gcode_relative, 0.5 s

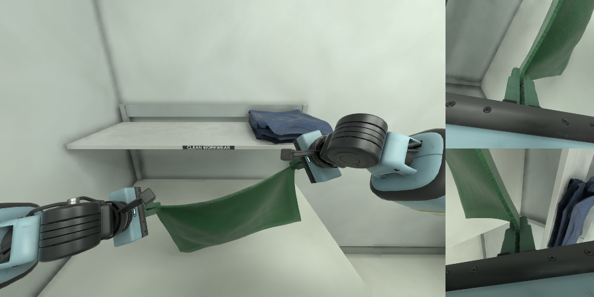R 558 -212 1222, 77 5 -63, 59 29 75, 3. L 496 189 1118, 80 -23 -55, -60 -29 -75, 3. Base. Head 0 23. Camera 145 0 1447, 92 0 -39, 0 -100 0

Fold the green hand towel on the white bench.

T1 G91 G1 X-28.1 Y-5.1 Z-38.8 A7.2 B6.2 C-5.5 S0.0
T2 G91 G1 X2.2 Y8.7 Z18.9 A8.2 B6.2 C-4.4 S3.2
